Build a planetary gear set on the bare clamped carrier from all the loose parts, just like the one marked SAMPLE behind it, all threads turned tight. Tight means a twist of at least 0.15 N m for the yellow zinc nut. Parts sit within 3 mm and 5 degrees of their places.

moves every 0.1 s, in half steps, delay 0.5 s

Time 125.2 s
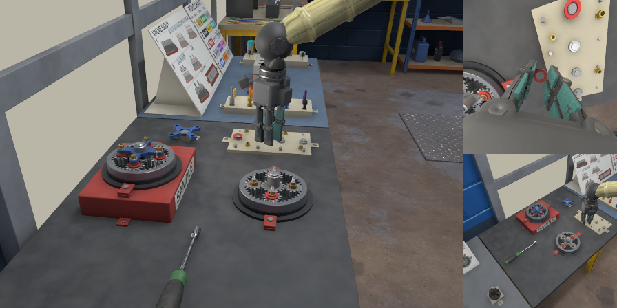C528 R524609480500600501564499577024e633498488

R517492415499480498500e485482484
R511516443497486500500
R505540468497492500500
R500544487
R499534496
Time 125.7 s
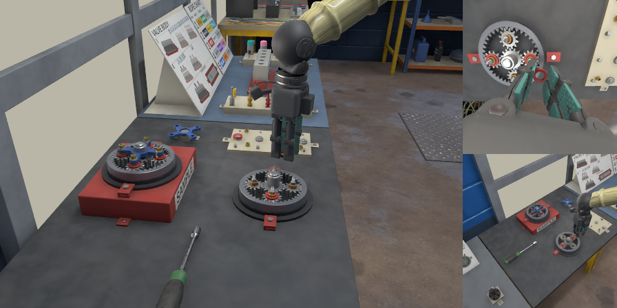C528 R530603448500600501541499591024e633490483

R500518497
R500506500
hold
R500500500
hold
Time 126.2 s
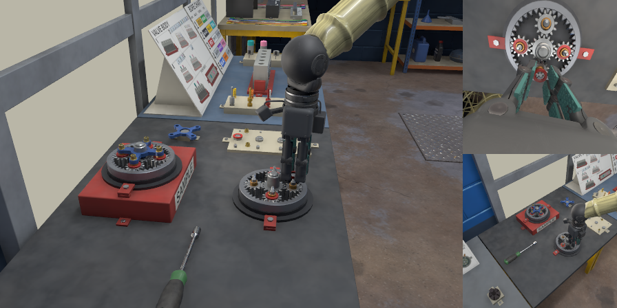C528 R533608435500600500531500595024e627488480

R500506500e498506504
R500512500e494508505
R500518500e491508502
R500516500e490506500
R500510500e493504501
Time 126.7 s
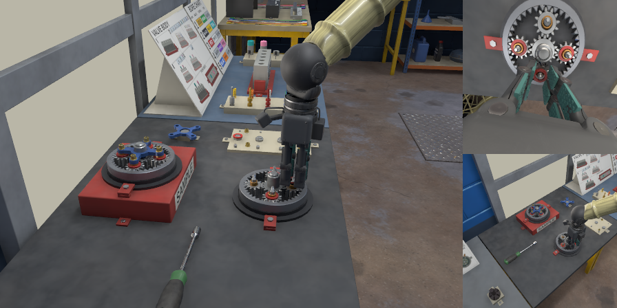C528 R533610435500600500531500595024e626489480

Re497500500
hold
hold
R500502500501500502510
R500502500501500502509
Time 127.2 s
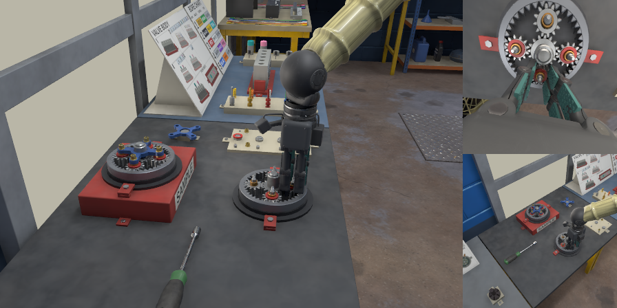C528 R533614435500600500531500595024e624491481

R500502500500500500500
hold
hold
hold
R500486500
R498468501
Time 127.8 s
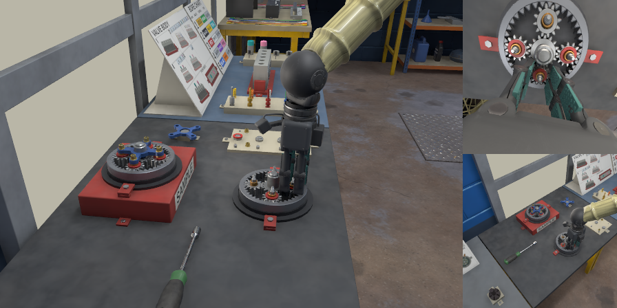C528 R533614435500600500531500595033e624490480

R496434508500498500500e537490501
R494412518500496500500e548490503
R484410541500492500500e546496507
R474428564500486500507e533508512
R461464589500480500500e513524520
